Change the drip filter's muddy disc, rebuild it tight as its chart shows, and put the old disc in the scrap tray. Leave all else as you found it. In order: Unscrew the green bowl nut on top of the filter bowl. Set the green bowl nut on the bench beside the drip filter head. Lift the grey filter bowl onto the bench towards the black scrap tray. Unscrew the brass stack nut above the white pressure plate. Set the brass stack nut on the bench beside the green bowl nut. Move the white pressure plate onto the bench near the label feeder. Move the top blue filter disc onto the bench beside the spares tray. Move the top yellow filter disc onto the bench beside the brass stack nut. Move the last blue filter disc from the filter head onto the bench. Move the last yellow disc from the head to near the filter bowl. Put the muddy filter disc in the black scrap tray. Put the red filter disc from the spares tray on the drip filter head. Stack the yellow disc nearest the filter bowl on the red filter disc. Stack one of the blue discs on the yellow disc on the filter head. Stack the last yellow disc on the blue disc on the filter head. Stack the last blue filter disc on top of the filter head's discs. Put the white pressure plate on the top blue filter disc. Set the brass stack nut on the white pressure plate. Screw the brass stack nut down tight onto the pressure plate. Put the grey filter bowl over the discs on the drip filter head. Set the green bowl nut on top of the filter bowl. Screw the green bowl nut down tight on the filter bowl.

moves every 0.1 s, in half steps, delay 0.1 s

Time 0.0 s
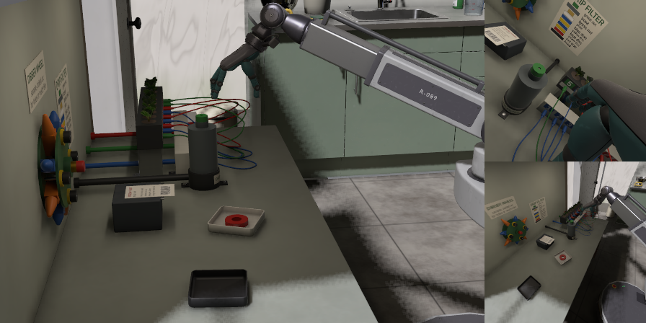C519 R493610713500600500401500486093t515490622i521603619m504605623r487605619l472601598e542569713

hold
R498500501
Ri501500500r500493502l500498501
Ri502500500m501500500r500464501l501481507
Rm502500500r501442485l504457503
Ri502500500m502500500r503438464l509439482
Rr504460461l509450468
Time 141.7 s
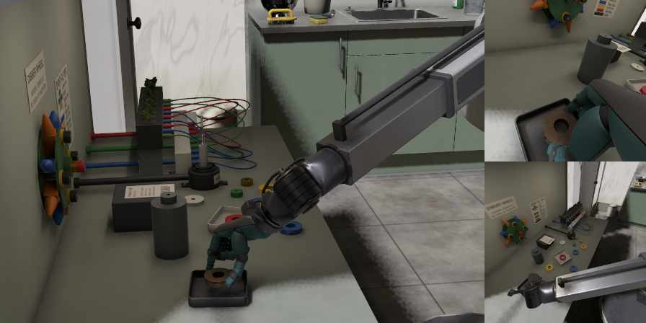C519 R487656546467590471437502578025t514515622i515579623m507532570r492529564l483531556e540605558

R499520503
R498514501t501514498i502483499
R498508501t501506499i501493500
R500504500t500499500i499500500r500500501l500500501
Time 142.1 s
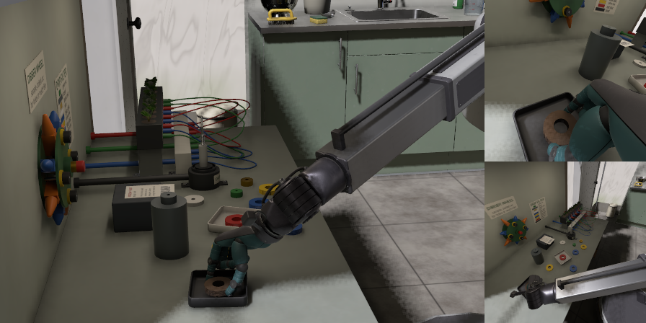C519 R487660546467590471437502578025t514515622i515579623m507532570r492529564l483531556e540609558

R501504502i499500500r500500499l500500501
Ri499500500r500500499l500500499
Rt499499500i501500500r500500499l500500499
Rt499497500i500501500
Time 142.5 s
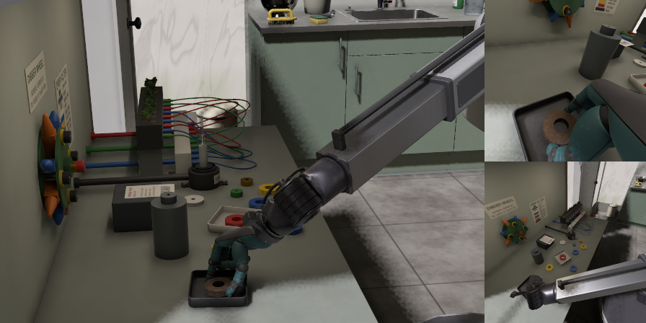C519 R487660546467590471437502578027t515514622i515581623m507532570r492529564l483531556e540610558

Rt498496500i500502500m500500501r500500501l500500501
R498492501t499492500i500507499m500501506r500500503l500500502
R498476501t499491500i500509499m500502509r499501507l500500505
R497458504t500495500i500505499m500502509r499501505l500500507
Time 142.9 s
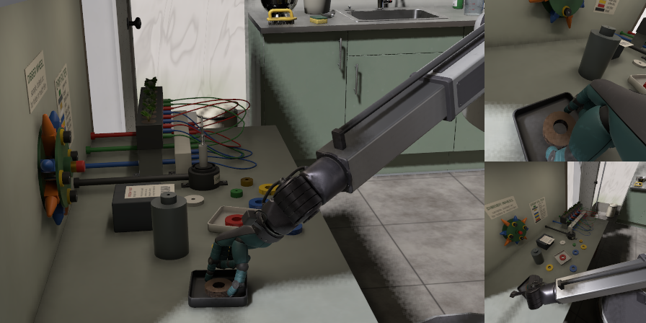C519 R487658546467590471437502578037t514507622i515587623m507533575r492529567l482531558e540608558

R500448509t500499500i500501500m499503509r499502509l500500510
R502452532m499502507r500501503l500500507
R505462560t500501500m499502506r500501503l500501504
R508476589500502500500m500501503r500501503l500501502
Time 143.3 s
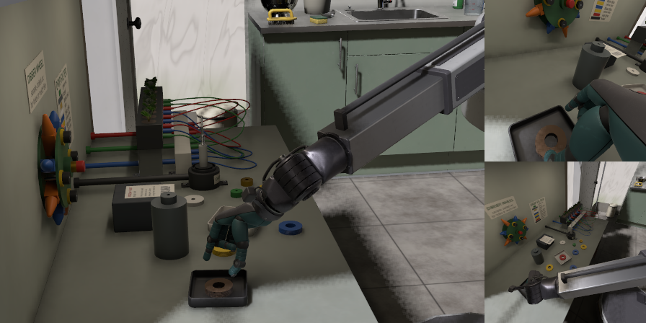C519 R487648553467590471437502578041t515506622i515588622m506536585r491530574l482531566e541599565

R513484612m500501502l500501502
R513490625500502500500l500501504
R513496630m500500501r500500501
R513498632500502500500
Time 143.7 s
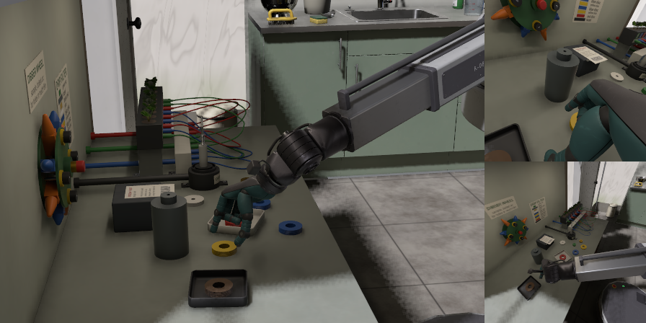C519 R490646579467590471438502579041t515506622i515588622m506536586r491531578l482532569e546596588

R513498632
R513500630500502500500
R512504628
R510512611502504499500
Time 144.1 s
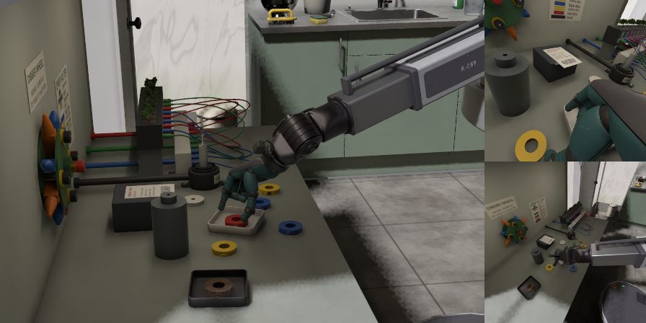C519 R493646607467590471439503579040t515506622i515588622m506536587r491531578l482532570e551596613

R509520591
R506528562
R502530537
R500524518
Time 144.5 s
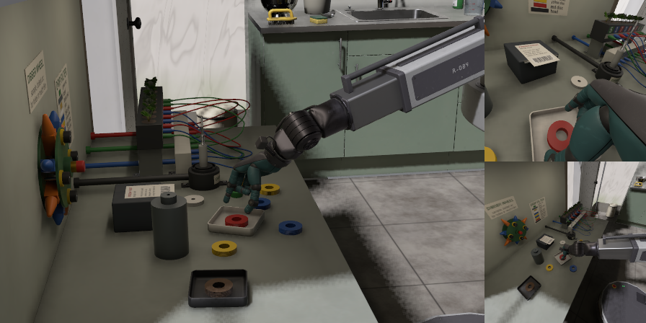C519 R495651621467590472440503580040t515507622i515588622m506536587r491531578l482532570e552599624

hold
hold
R498510501
R496522502
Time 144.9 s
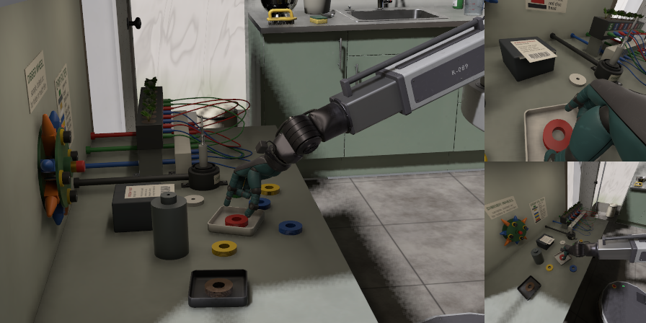C519 R495653622467590472440502580040t515506622i515588622m506536587r491531578l482532570e552601625

R496528502
R498528501i500499500
R498522501t500504500i500495500
R499516503t501508500i500492500
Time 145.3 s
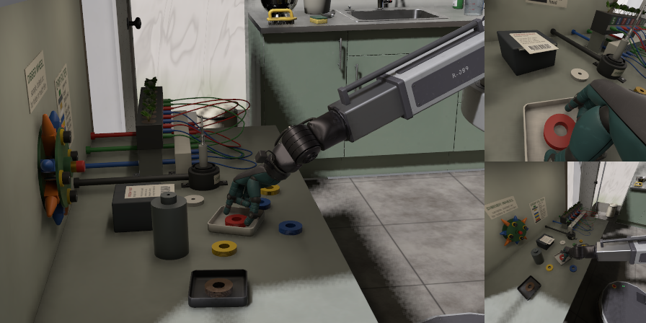C519 R494659622467590472440502580040t515507622i515587622m506536587r491531578l482532570e552606625

R499510503t501510500i500490500
Rt500508500i500491500
Rt500506500
Rt499497500
Rt500504500i501488500m500499497r500499497l501500498
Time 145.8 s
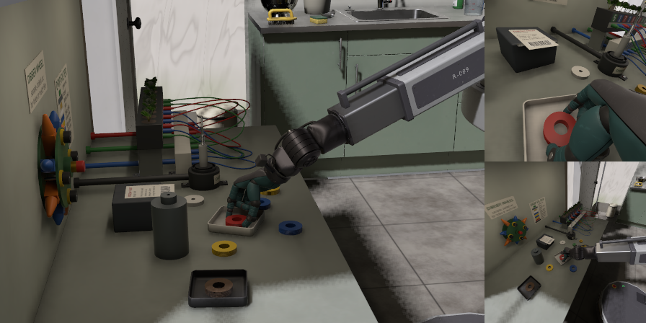C519 R494660622467590472440502580028t516514622i515579623m506536587r491531578l482532570e552608625

Rt500512498i502481498m500498496r500499496l501499496
R498498501t501516498i502482498m500498496r500499496l502499496
R498486501t501520496i502480497m500498496r500499496l502499496
R498470501t501521496m500498496r500499496l502500496
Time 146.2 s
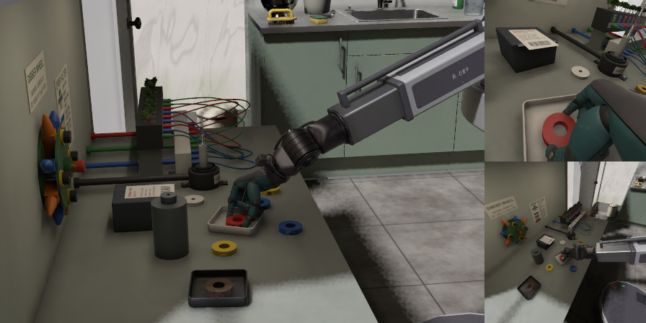C519 R494660622467590472440502580027t516513622i516575623m506534583r491530575l483531566e552607625

R497454504t501520496m500499496r500499496l501499496
R496442511t501518497i502479497m500499496r500499496l501499496
R491432531m501499496r500499496l500499496
R481428552m501499496r500499496
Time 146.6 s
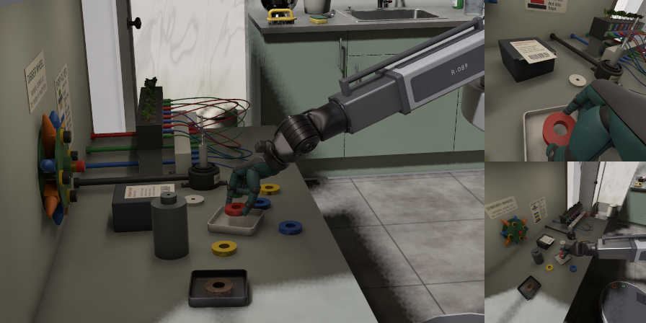C519 R494651623467590472440502580025t515514622i516576623m506533579r492529571l484530561e552600626

R474426573m500499496r500499496
R470422588m500499496r500500496l500501499
R467422596
R466424599500502500500m500500497r500500497l500501499
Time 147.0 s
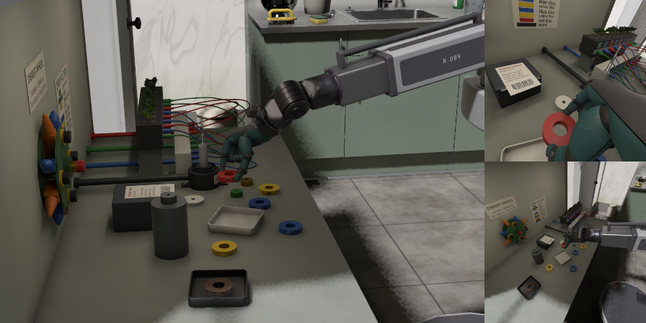C519 R488632640467590472440503580025t515513622i516575623m507531573r492528567l483530558e547582643

R466426599
R466428599501502502500m500501498r500500497
R464428600
R465428597
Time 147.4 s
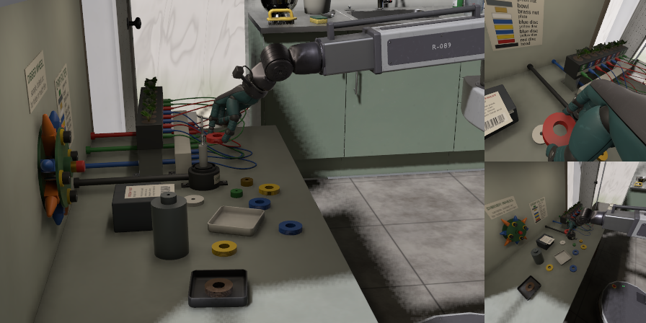C519 R481616662467590472441503580025t515513622i516575623m507532571r492528565l483531557e541569660

R468438594500502500500
R470454588
R473480576
R480508559501502502500
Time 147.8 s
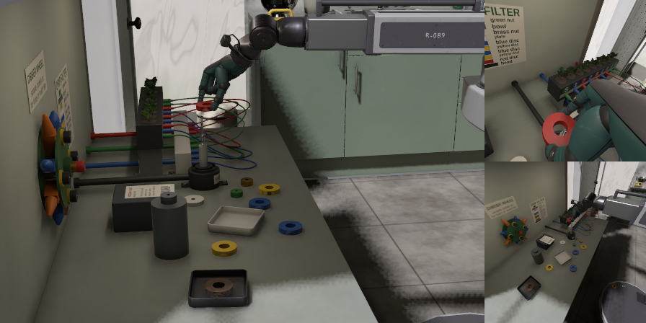C519 R474604681467590472441503581025t515513622i516575623m507532570r492528565l483531556e534560676

R488542535
R494568514
R496582506
R499582503
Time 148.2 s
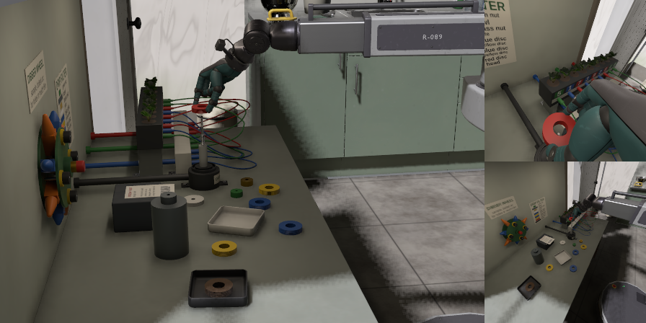C519 R472614688466590473442503581025t515513622i516575623m507532570r492528565l483531556e533571680

R500570500
R499556498
R500542500
R500530500t502518496
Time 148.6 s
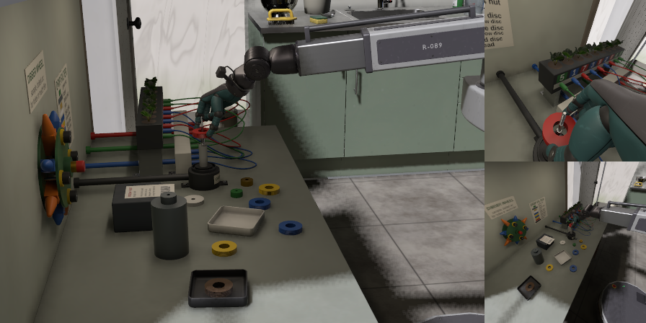C519 R472627688466590473442502581025t515513622i516575623m507532570r492528565l483531556e533581680

R500516500
hold
hold
hold
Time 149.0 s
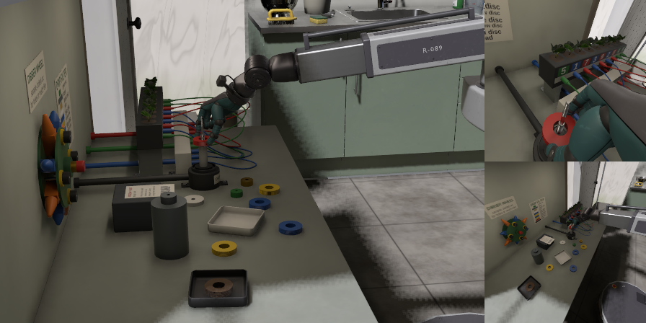C519 R472632688466590473442502581025t516514622i516576623m507532570r492528565l483531556e533584679

R497500504
R497502504
R499506503
R498510501
R498512501
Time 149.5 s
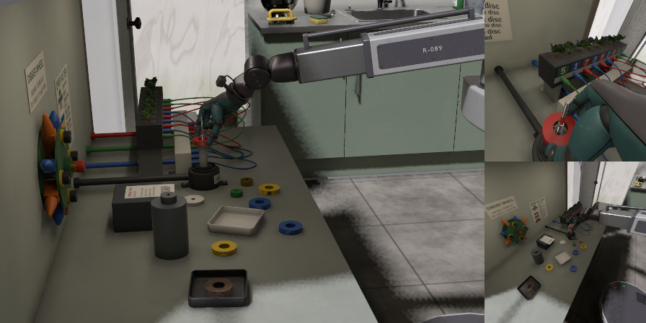C519 R472632688466590473442502581025t516514622i516576623m507532570r492528565l483531556e532584680

R500514500
R500520500
R498526501
R498528501
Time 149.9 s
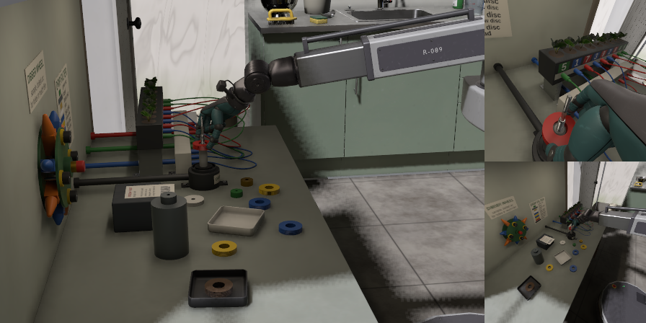C519 R472635688466590473442502581025t516514622i516576623m507532570r492528565l483531556e532587680

R500528500
R500528500
R498526501
R498528501
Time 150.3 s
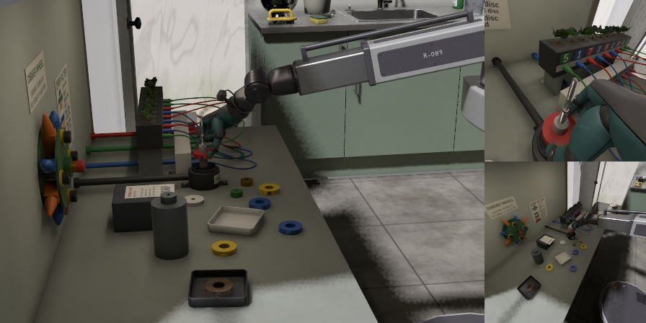C519 R472642688466590473442502581025t516514622i516576623m507532570r492528565l483531556e532594680

R500526500t501513498i501484498
R500518500t500505500i500495500r500500499
R498510501t500499500i500501500r500500501
Rr499500500
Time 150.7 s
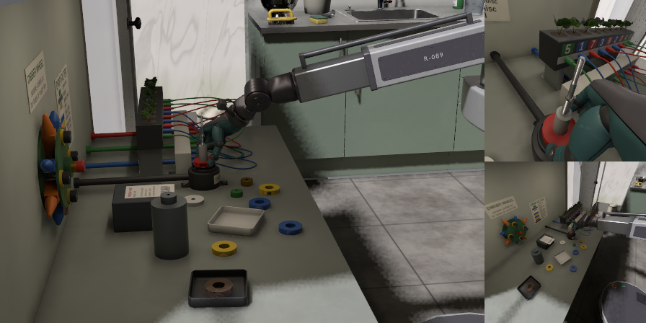C519 R472647688466590473442502581026t516513622i515576623m507532570r492528565l483531556e532597680

Rt500499500i500501500r500500499
Rr500500499
Rt500497500i500503500
Rt500494499i501507499m500501505r500500503l500500503
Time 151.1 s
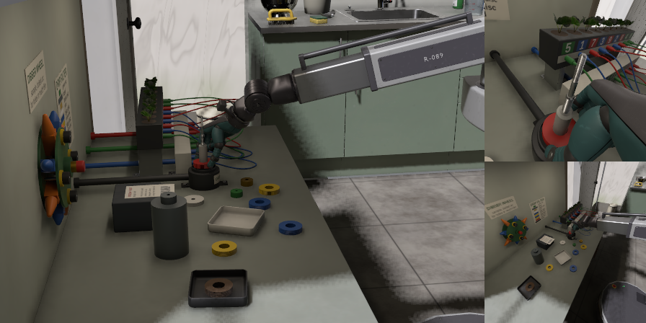C519 R472647688466590473442502581029t516512623i515578623m507532570r492528565l483531557e532597680

Rt499492499i500510499m500502510r500501506l500500505
R500490500m499502511l499501510
R500474500t499499500m499503510l500500506
R498448501i500501500m499502507r500501503
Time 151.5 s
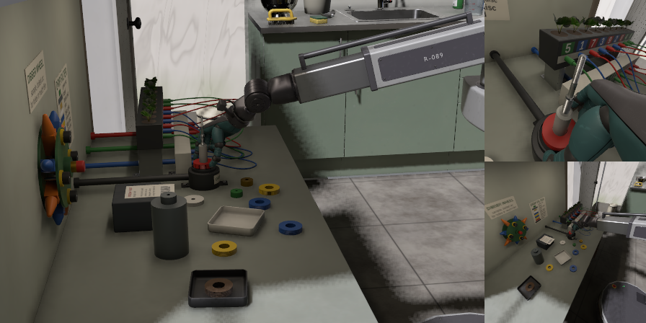C519 R472646688466590473442502581041t516504622i515587622m507534579r492529570l483531562e532597680

R498426501t500503500m500502505r499501503l500500505
R500408500r499501503
R500394500t500502500r499501503
R498390501r500501503l500501502
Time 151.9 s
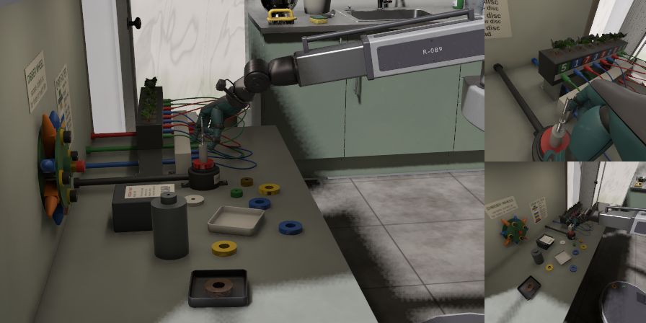C519 R472631688466590473442502581041t515506622i515589622m506536586r491530575l482531567e532584680

R498394501l500501502
R499414489
R502438472
R507468445
